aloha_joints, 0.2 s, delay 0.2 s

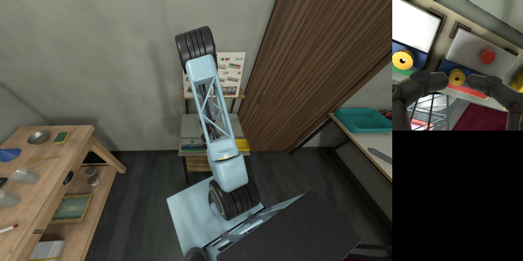R joints 3 43 -17 134 59 6 18, 480 -171 44, -1 -11 -99, -2 -99 11, 24, tips 0 -25 158, 30 119 162, 0 23 161, -30 120 161. Torso joints 611. Camera 9 171 937, 57 -27 -78, -43 -90 0
[0.046, 0.757, -0.301, 2.331, 1.028, 0.112, 0.306, 0.16, 0.000, -0.025, 0.158, 0.030, 0.119, 0.162, 0.000, 0.023, 0.161, -0.030, 0.120, 0.161, 0.611]

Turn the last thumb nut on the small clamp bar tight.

[0.294, 0.722, -0.057, 2.366, 0.707, -0.040, -0.083, 0.16, 0.000, -0.026, 0.158, 0.030, 0.121, 0.160, 0.000, 0.023, 0.161, -0.030, 0.123, 0.158, 0.611]
